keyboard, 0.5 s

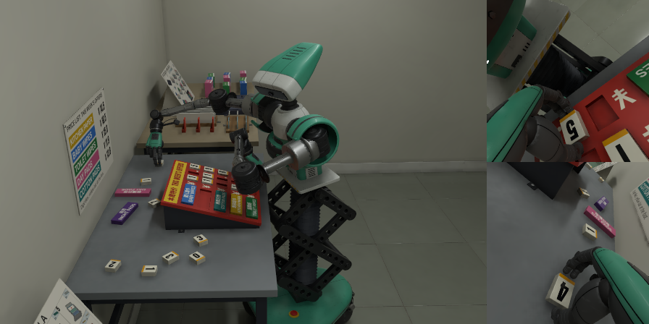R -433 940 2156, 0 100 0, -2 0 -100, 55, tips 15 12 124, 24 81 125, 6 81 125, -10 40 66, -21 39 59. L 19 916 1836, -26 97 2, -97 -26 1, 45, tips 15 -16 124, 24 -76 125, 6 -76 126, -10 -43 56, -22 -42 51. Base. Camera 967, -1 41 91, 100 2 0

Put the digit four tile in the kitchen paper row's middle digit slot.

R> f4 x26 thumb 0 5 0 index 0 -4 0 middle 0 -4 0 L> d3 r16 s1 z8 thumb 0 1 0 index 0 -3 0 middle 0 -4 0 ring 0 3 8 little 1 3 6
